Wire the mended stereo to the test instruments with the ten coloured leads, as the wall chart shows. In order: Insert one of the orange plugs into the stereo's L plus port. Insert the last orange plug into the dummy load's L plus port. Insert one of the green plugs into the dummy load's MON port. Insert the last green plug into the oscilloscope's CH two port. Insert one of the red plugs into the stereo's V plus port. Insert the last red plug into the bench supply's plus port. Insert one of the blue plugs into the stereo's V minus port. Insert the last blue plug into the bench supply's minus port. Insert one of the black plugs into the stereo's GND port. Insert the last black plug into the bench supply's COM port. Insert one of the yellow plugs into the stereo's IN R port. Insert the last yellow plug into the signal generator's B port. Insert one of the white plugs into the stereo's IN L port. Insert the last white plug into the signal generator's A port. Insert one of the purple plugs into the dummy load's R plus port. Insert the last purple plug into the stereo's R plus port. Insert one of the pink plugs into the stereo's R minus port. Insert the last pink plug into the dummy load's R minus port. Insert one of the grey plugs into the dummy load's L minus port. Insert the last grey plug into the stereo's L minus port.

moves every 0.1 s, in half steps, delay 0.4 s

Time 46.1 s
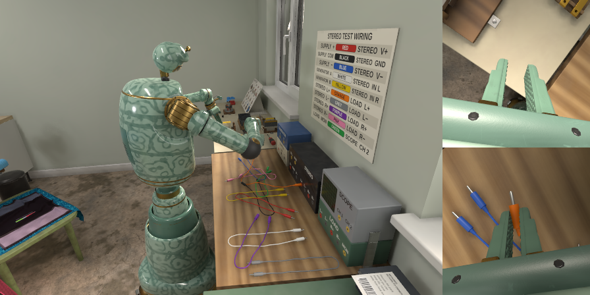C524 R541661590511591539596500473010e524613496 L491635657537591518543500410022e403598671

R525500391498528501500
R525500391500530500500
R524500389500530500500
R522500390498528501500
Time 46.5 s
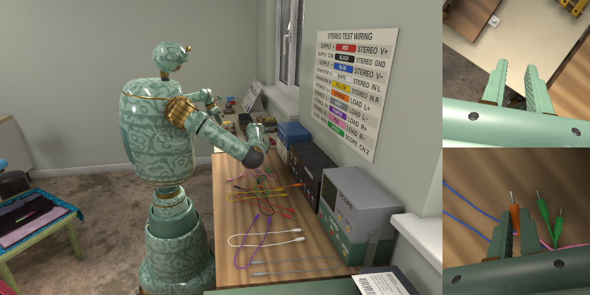C524 R546661566520591536588500453010e523612474 L491635657537591518543500410022e403598671

R524500392498528501500
R525500391500530500500
R524500389500530500500
R522500390500528500500
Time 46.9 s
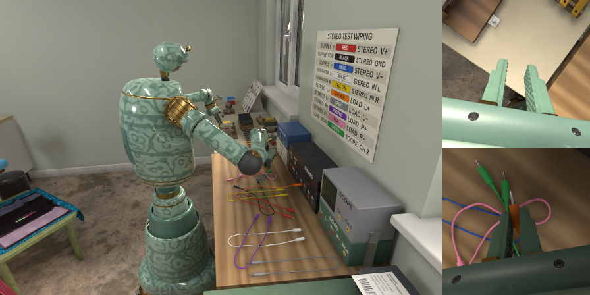C524 R551661542527591531576500435010e519607455 L491635657537591518543500410022e403598671

R522498390499528498500
R522498390497528500500
R522498390498530501500
R524500389500530500500
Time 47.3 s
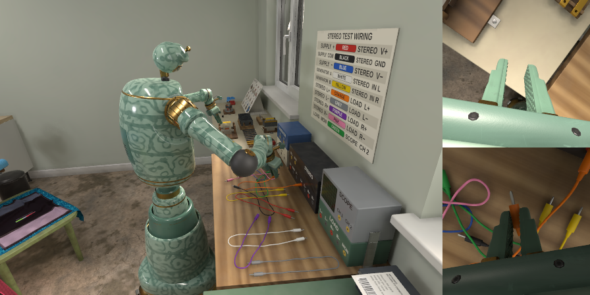C524 R557662519532591525560500420010e512598439 L491635657537591518543500410022e403598671

R524500389500528500500
R521498389500528500500
R521498389499530498500
R524500392499528498500
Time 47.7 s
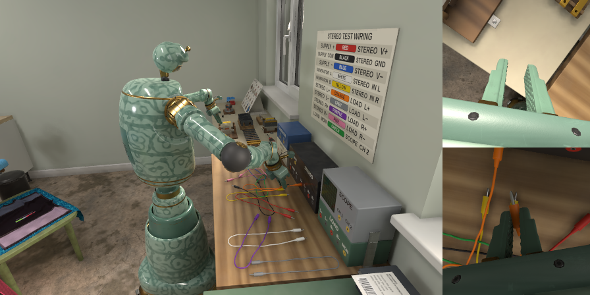C524 R562661492537592516539500408010e504583426 L491635657537591518543500410022e403598671

R528508406498524501500
R532518425500520500500
R531526453499514498500
R526528481
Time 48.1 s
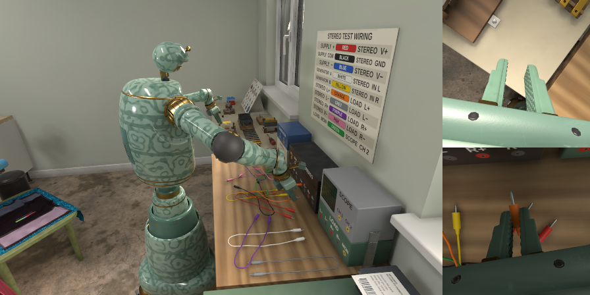C524 R566662471540591509521500402010e500574422 L491635657537591518543500410022e403598671

R515516497
R504504499500500500500
hold
hold
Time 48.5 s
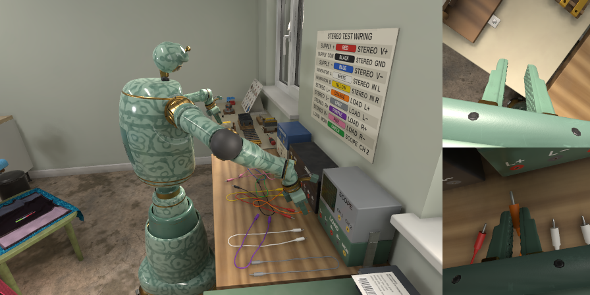C524 R573665455540591503506500400010e500574422 L491635657537591518543500410022e403598671

R498500501
hold
R503500498
R513504491
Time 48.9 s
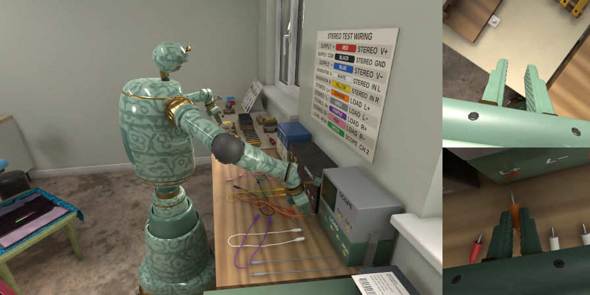C524 R575668454540591502505500400010e501577423 L491635657537591518543500410022e403598671

R517504490
R518502494
R520498498
R524498500
R528500502
R533500501
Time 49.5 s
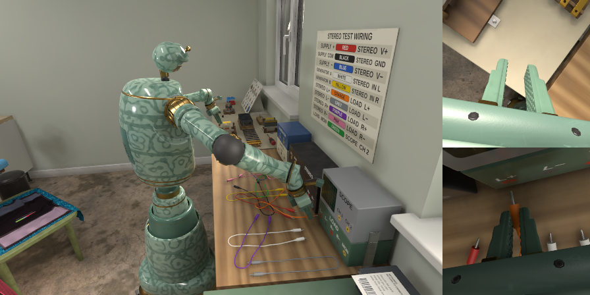C524 R577669453540592502505500400010e501578423 L491635657537591518543500410022e403598671

R530498501
hold
R520500498
hold
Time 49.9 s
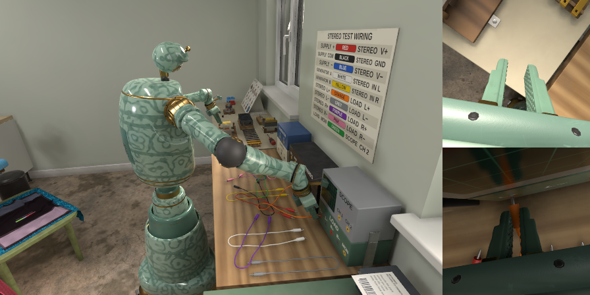C524 R582669453539592502506500400010e503583426 L491635657537591518543500410022e403598671

hold
R506500498
R496500498
R494500499
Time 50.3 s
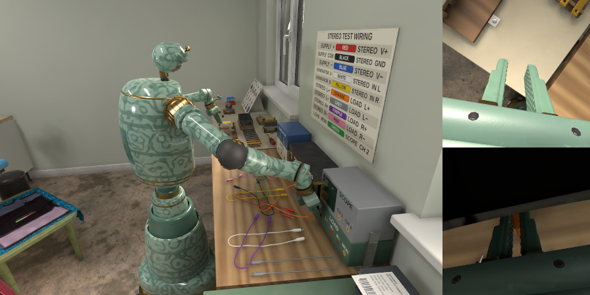C524 R584668453538592502506500400010e504584426 L491635657537591518543500410022e403598671

hold
hold
hold
hold
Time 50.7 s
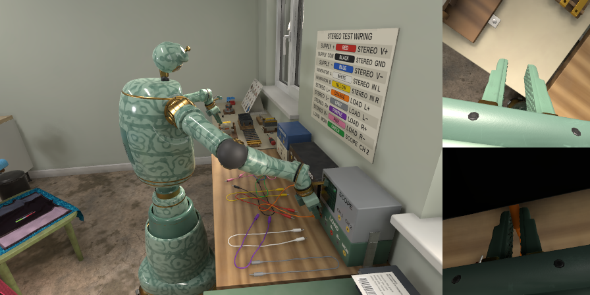C524 R584668453540592502506500400010e504583426 L491635657537591518544500410022e403598671

Re490514497
Re485524496
R496500501e486526498
Re487528499
Re483534500
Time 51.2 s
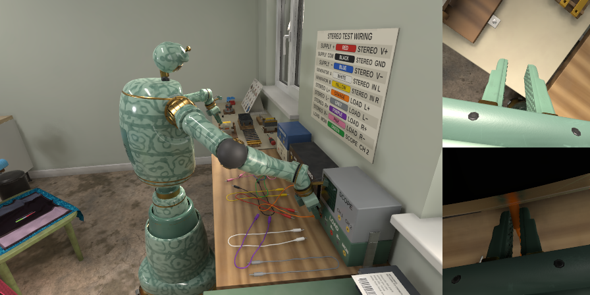C524 R584669453541591502505500400010e503583426 L491635657537591518543500410022e403598671

Re480542502
R497500502e476554507
Re477560512
R495500503e476566517
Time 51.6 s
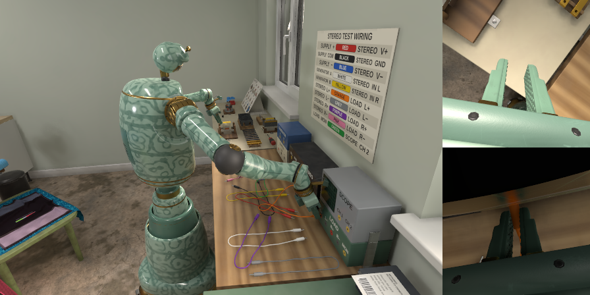C524 R583668453541591502505500400010e500588425 L491635657537591518543500410022e403598671

R495500503501498502500e474572526
Re477574536
Re480574544
R495502503e487554537
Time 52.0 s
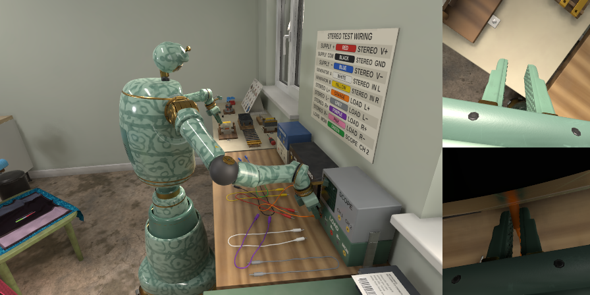C524 R583668453541591502505500400010e496599426 L491635657537591518543500410022e403598671

Re496526518
hold
hold
hold
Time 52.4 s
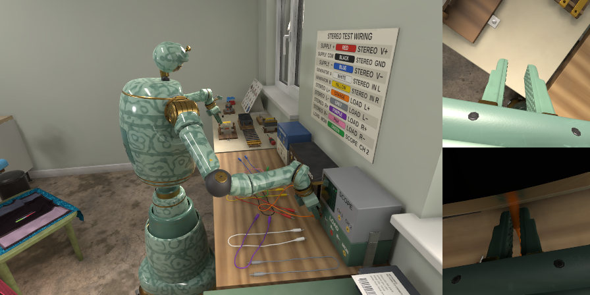C524 R583668453541591502505500400010e491614433 L491635657537591518543500410022e403598671

R500498500500500500500
hold
hold
hold
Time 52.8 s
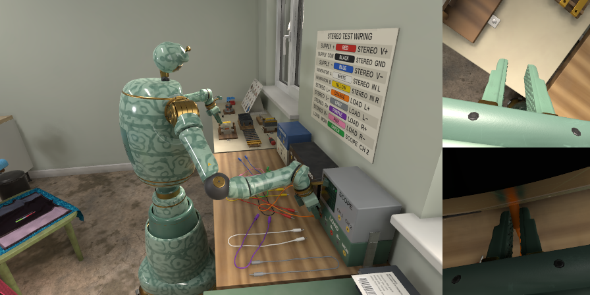C524 R583668453541591502505500400010e490617436 L491635657537591518543500410022e403598671

R498498501500500500513
hold
hold
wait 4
R491490504501498502500
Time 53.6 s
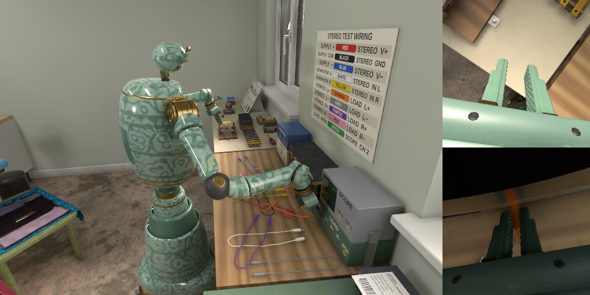C524 R583668453541591502505500400022e490617436 L491635657537591518543500410022e403598671

R478476511500496503500
R472470530500490500500
R469472557500482500500
R472482581500476500500
R475494599500472500500
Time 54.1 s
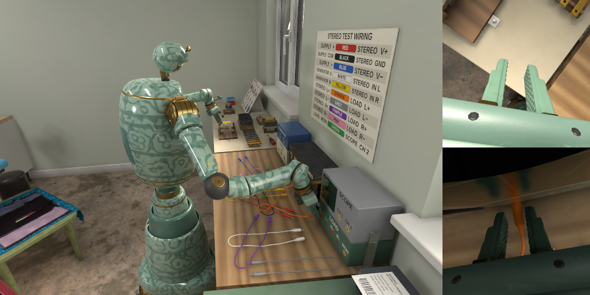C524 R582667454540592502506500400023e490617435 L491635657537591518543500410022e403598671

R476498608501468502500e515518524
R476500608501466502500
R476500608501466502500
R476500608502468499500
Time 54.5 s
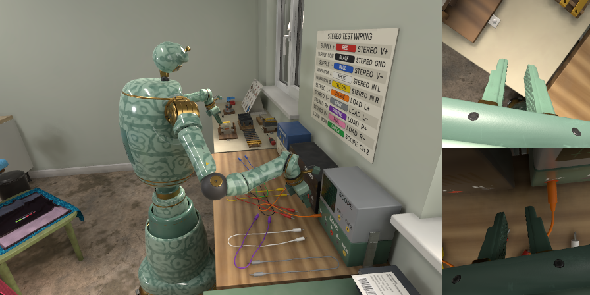C524 R576662467540591507519499402023e488615433 L491635657537591518543500410022e403598671

R476498608502468499500
R475498606501468502500e524526547
R475498606501468502500
R475500606502468499500
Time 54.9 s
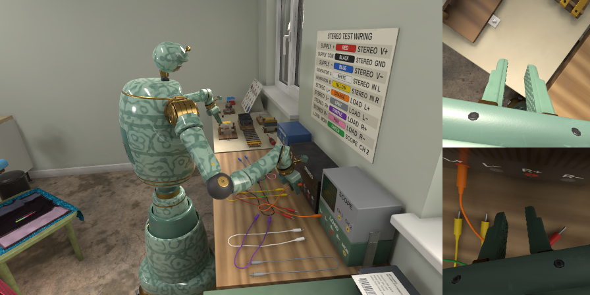C524 R571662491536592517543500410023e492619438 L491635657537591518543500410022e403598671

R475500606502468499500
R474498605500468500500
R472498606501468502500
R474498605501468502500e522518573
